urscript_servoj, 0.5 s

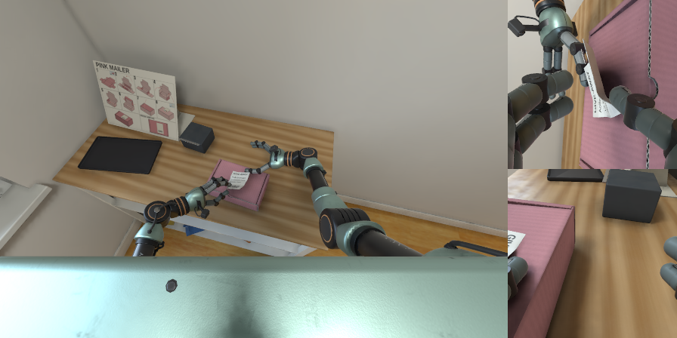R joints 24 -3 46 75 -69 -22, 569 11 92, 23 93 -29, 97 -21 12, 107, tips 0 -61 146, 12 63 146, -12 63 147. L joints -23 11 107 -100 53 113, 407 105 130, 53 -78 -34, -40 12 -91, 28, tips 0 22 145, 12 -23 147, -12 -23 147. Torso joints 825. Base. Head 0 60. Camera 115 1 770, 51 0 -86, 0 -100 0
servoj([0.4221, -0.0568, 0.8067, 1.3160, -1.2089, -0.3822]) # right
rq_move(38) # right
set_thumb([0.000, -0.061, 0.146]) # right
set_index([0.012, 0.063, 0.146]) # right
set_middle([-0.012, 0.063, 0.147]) # right
servoj([-0.4031, 0.1907, 1.8696, -1.7462, 0.9195, 1.9690]) # left
rq_move(198) # left
set_thumb([0.000, 0.022, 0.145]) # left
set_index([0.012, -0.023, 0.147]) # left
set_middle([-0.012, -0.023, 0.147]) # left
set_torso([0.825])
set_base([0.000, 0.000, 0.0000])
set_head([0.0007, 1.0416])

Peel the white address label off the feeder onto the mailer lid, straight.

servoj([0.4175, -0.0565, 0.7974, 1.3062, -1.1863, -0.4285]) # right
rq_move(40) # right
set_thumb([0.000, -0.061, 0.147]) # right
set_middle([-0.012, 0.062, 0.146]) # right
servoj([-0.3993, 0.1903, 1.8677, -1.7483, 0.9211, 1.9733]) # left
rq_move(192) # left
set_thumb([0.000, 0.025, 0.146]) # left
set_base([0.000, 0.000, -0.0003])
